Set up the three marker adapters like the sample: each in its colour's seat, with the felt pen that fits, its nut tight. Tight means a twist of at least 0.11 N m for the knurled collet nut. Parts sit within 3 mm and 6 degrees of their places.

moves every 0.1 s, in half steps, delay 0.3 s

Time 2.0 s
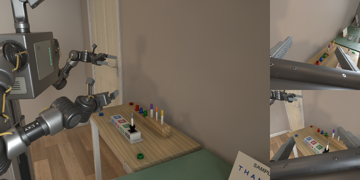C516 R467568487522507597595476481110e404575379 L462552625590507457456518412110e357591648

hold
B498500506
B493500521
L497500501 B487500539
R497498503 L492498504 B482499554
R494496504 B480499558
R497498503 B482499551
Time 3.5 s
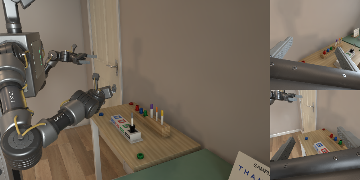C516 R462568509501507600597476501110e422575390 L427552642597507477476518405110e320591643

hold
R513508498494504504460 L509506499501500503460
R527514497488510510460 L517516500502500505460
R546524496481516517460 L534530500502502511460
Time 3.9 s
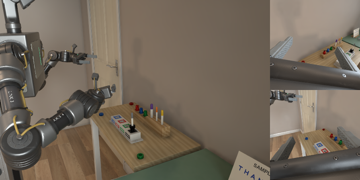C516 R461568509501507600597476501110e422575390 L427552642597507477476518405110e320591643

R562532495478520520460 L553542496501502515460
R568534495477522522460 L574554491502502518460
R566534494477524523460 L587558483503502520466
R564532494477526522468 L592558474503504522500
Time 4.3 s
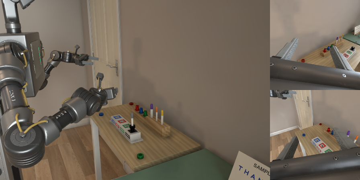C516 R470572508510520598599486493076e427573391 L434557642596514476473517405070e325590647

R562530493477526522500 L593552466503504520500
R562528495478528520500 L593548455503502520500e607496511
R562528495478530520500 L592544446503502520500e613498501
R559528496480530520500 L587538438503502520500e613498492
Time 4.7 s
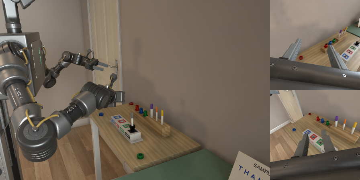C516 R482578507520535591598498479029e432571394 L450568638593527474469515406060e337589652

R557526495481530518500 L581534429504502518500
R555526496481532517500 L578530420504502518500e607486486
R550524497481532517500 L571528415504502518500e600478488
R548524496482534515500 L563526408502502518500e598470487
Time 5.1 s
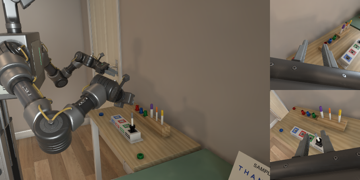C516 R496585506533554577589508456029e444568403 L471578624587542473465512407036e365588651

R546524496482534515500 L555524403502502518500e596466482
R542522496484534513500 L547522400503502520500e598456482
R538520495485534512500e543474545 L538522395503502520500e599442481
R534522493483536511500e545458540 L527524391503502522500e599434481
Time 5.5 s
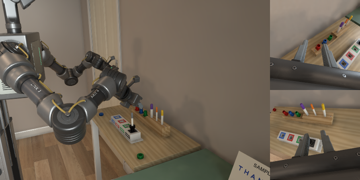C516 R507590505543567560575510435029e453566412 L485584606580553473463509408036e386583648

R532520493484538509500e548446539 L517524389504504523500e599428472
R529520491485538507500e543444539 L506526391504504525500e597424461
R526520488485536507500e539446544 L496526394504504525500e592424453
R520516486487534506500e535452545 L489524407504502523500e579430452
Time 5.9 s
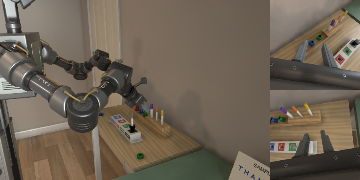C516 R514594504550575543558508419029e460561419 L491588586572564473461506408036e401573645

R515512488490530505500e529462543 L484522426505502521500e563440457
R507506492493518502500e518476528 L484516450503502516500e542456466
L488510470500502511500e524470481
L494506487500500506500e512484491
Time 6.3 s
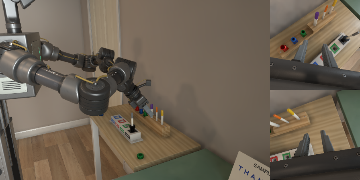C516 R519599502555581520533501406029e469549429 L491594564558577475458502409036e423555634

L498500495e504496495
hold
hold
L509506505
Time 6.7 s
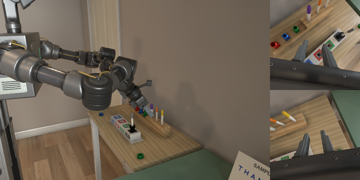C516 R519599501555582517530500405029e470547431 L489596560554580475458500409036e427551631

L519514511e497496508
L536528519
L552540527
L565554537
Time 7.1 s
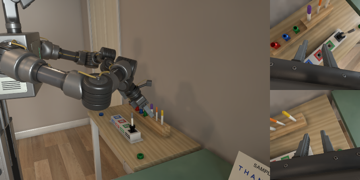C516 R519599501555582517530500405029e470547431 L490596560554580475458500409036e426552631

L572558541
L569558538
L559552530
L537542520501500498500
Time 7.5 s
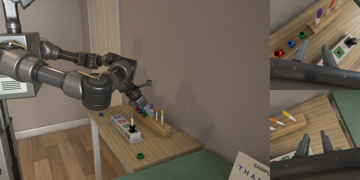C516 R519599501555582517530500405029e470548431 L504607568553581475457500410036e425555631

L517530511
L505516504
hold
hold
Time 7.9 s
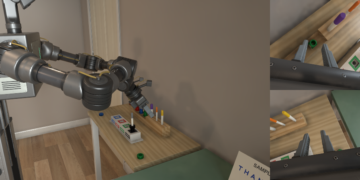C516 R520599501555582517530500405029e470547431 L512616572554580475457500410036e426557628

hold
L503506499
L505516498
L510530495
L515538495
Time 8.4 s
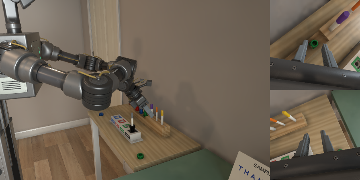C516 R519599501555582517530500405029e470548431 L513617573554580475457500410036e426558628

L512536496
L508524495
L505510498
hold
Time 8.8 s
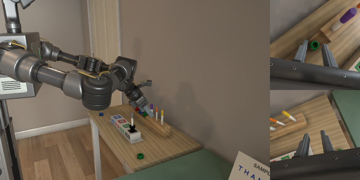C516 R519599501555582517530500405029e470548431 L515622572554580475457500410036e426560625

hold
L499500502500500500482
L499500502
hold
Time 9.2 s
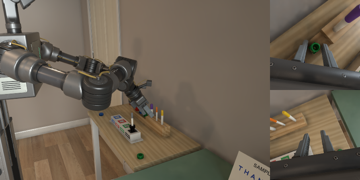C516 R519599501555582517530500405029e470548431 L516626571554580475457500410036e427561623

hold
hold
hold
L500492500500500500495
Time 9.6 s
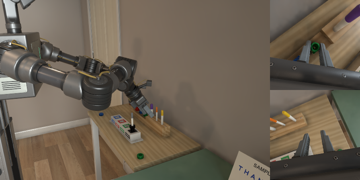C516 R519599501555582517530500405029e470548431 L516626571554580475457500410022e427561623

L500484500
L500470500
L499462497
L490458486
L478464473
L463474450
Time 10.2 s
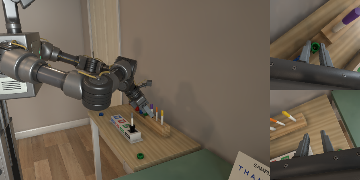C516 R519599501555582517530500405029e470548431 L516623571554580475457500410022e427560624

L450484433
L441492421
L440498419
L438504418
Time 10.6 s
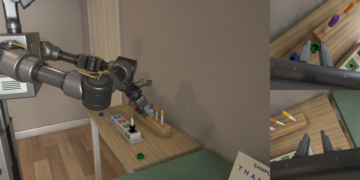C516 R519599501555582517530500405029e470548431 L512615566554580475458500409022e428558625

L440506420
L448510428
L455512441
L471514462
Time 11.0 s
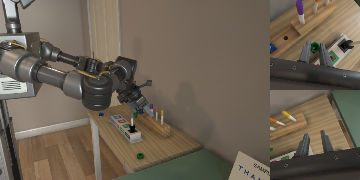C516 R519599501555582517530500405029e470548431 L500615549554580475457500409022e428562620

L484514479
L495510492
L496504499
hold
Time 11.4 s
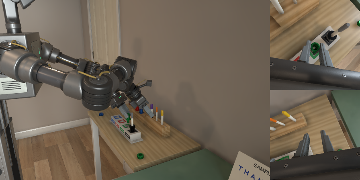C516 R519599501555582517530500405029e470548431 L490617537554580475457500409022e429565613

hold
L497510503
L494522506
L494530504
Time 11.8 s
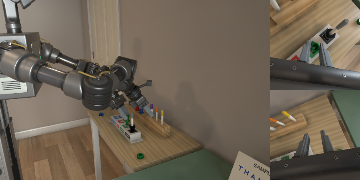C516 R519599501555582517530500405029e470548431 L490618536554580475457500410022e429566612

L497532501
L498530499
L500524500
L500512500
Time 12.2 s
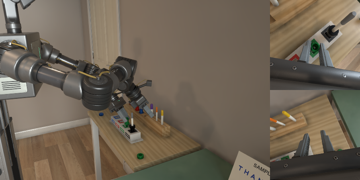C516 R519599501555582517530500405029e470548431 L489624536554580475457500410022e427569613

hold
hold
L497500501500500500514
hold
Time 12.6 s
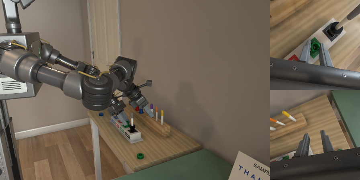C516 R519599501555582517530500405029e470548431 L489627536554580475457500409021e426571613

hold
L500500500
hold
hold
L500496500
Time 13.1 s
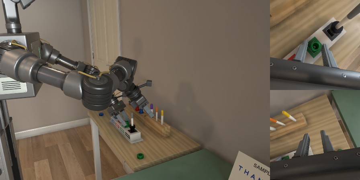C516 R519599501555582517530500405029e470548431 L489627536554580475458500409035e426571613

L500488500
L500476500
L500464500
L501460509
L505462527
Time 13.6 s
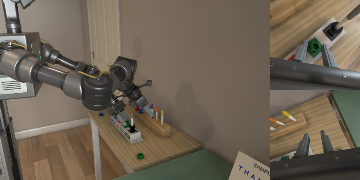C516 R519599501555582517530500405029e470548431 L489626536554580475457500410035e426571613

L509470552500496500500
L515478580499490502500
L517486600501484503500
L519490607502480501500
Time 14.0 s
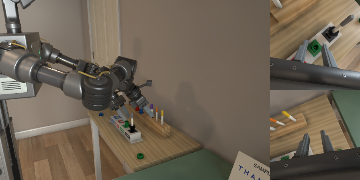C516 R519599501555582517530500405029e470548431 L489619539554580475457500410035e427567615

L519496607502480501500
L519498607499478502500
L520496607499478502500e471492549
L520498609500480500500e468496546
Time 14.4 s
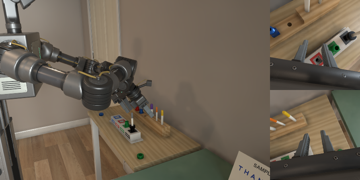C516 R519599501555582517530500405029e470548431 L493615561556581482469500405035e423562629

L517502600502482501500
L513506592502482501500
L513508571500486500500
L508512543500490500500
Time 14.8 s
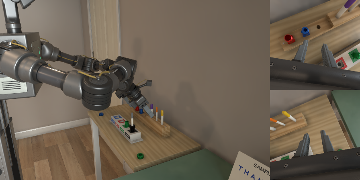C516 R519599501555582517530500405029e470547430 L496614580558581489482500402035e418561637

L503510522
L500506506500498500500
hold
hold
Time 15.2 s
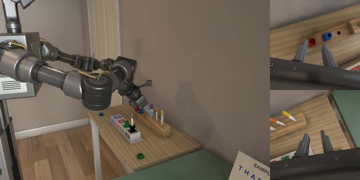C516 R519599501555582517530500405029e470547430 L499616596558581495492500400035e414561643

hold
L504508499
L509516499
L516530497
L520538497
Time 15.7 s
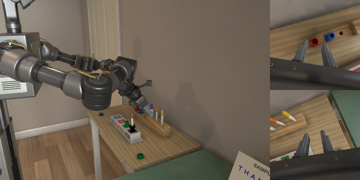C516 R519599501555582517530500405029e470547431 L499617596558581496493500400035e413561643

L518536498
L511524500
L504510499
hold
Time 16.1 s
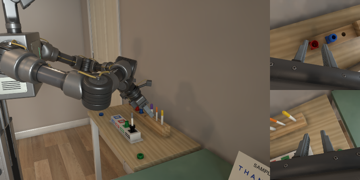C516 R519599501555582517530500405029e470547431 L502623596558582496493500400035e414563641

L500500500
L500500500500500500483
hold
hold
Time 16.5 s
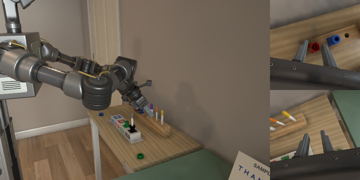C516 R519599501555582517530500405029e470547431 L503626596558581496493500400035e414565639

hold
hold
hold
L500492500500500500495
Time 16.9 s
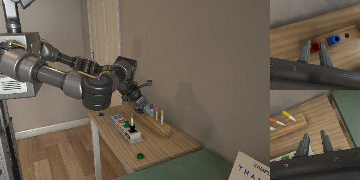C516 R519599501555582517530500405029e470547431 L503626596558582496493500400022e414565639

L500484500
L500470500
L497462497
L492458482
L481462463
L468472437
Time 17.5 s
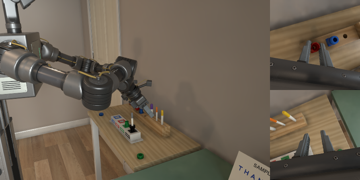C516 R519599501555582517530500405029e470547431 L503622596558581496493500400022e415562640

L457484418
L451494406
L450498403
L450502403e540492442
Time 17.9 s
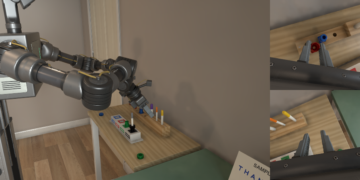C516 R519599501555582517530500405029e470547431 L500615589558581496493500400022e417561638

L451506406e549466441
L456508416e548458443
L461512426e541464445
L474516450e527478456
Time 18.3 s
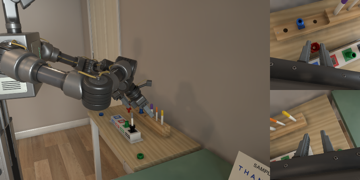C516 R519599501555582517530500405029e470548431 L489615568558581496493500400022e424563628

L484516473e513488475
L493510491
hold
L500500500
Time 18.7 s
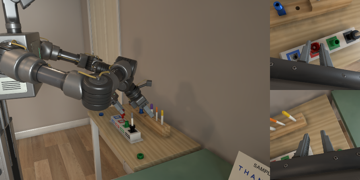C516 R519599501555582517530500405029e470547431 L482617553558581496493500400022e432556617

hold
L500502500
L499510502
L501520504
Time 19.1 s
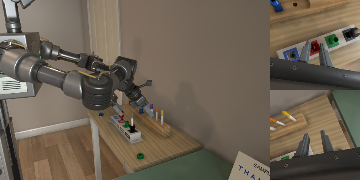C516 R519599501555582517530500405029e470547431 L481619552558582496493500400022e432555616

L499528502
L500532500
L498530499
L500524500
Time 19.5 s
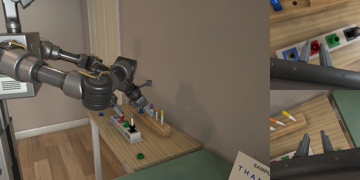C516 R519599501555582517530500405029e470547430 L481621552558582496493500400022e432557616

hold
L500504500
hold
hold
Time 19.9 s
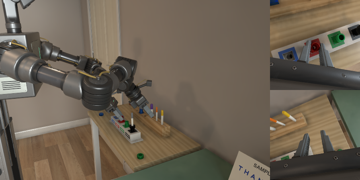C516 R519599501555582517530500405029e470547430 L481627552558582496493500400022e430560617

L500500500500500500514
hold
hold
hold
hold
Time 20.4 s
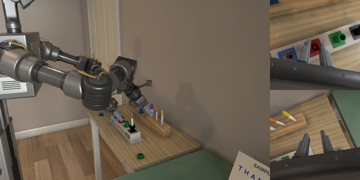C516 R519599501555582517530500405029e470547430 L481627552558581496493500400023e430561617

hold
L500496500
L500490500
L500478500
L498466499
L505460508
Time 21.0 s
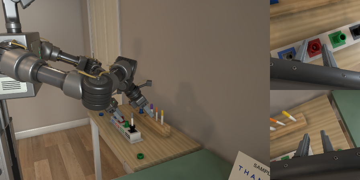C516 R519599501555582517530500405029e470547430 L481627552558581496493500400036e430560617

L517460523
L536466547
L552476568
L565484585500498500500
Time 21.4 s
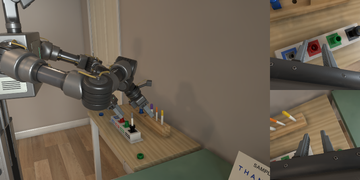C516 R519599501555582517530500405029e470547431 L481621553558581496492500400036e431557617

L566492588
L565496585
L559500577
L546506561
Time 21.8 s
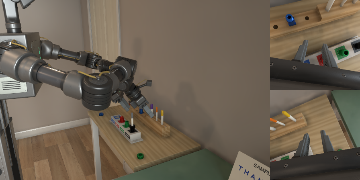C516 R519599501555582517530500405029e470547430 L491616566558582496493500400036e429552626

L529512538500498500500
L515510518
L504506506
hold
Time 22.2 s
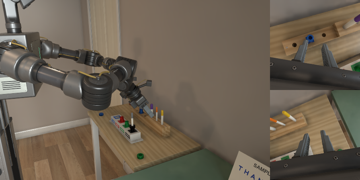C516 R519599501555582517530500405029e470547430 L503616582558582496493500400036e426549634

hold
hold
L503508499
L509518499
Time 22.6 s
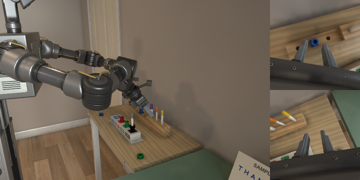C516 R519599501555582517530500405029e470547430 L505617584557582497494500400036e425550634

L514530497
L518538498
L515536499
L511524500
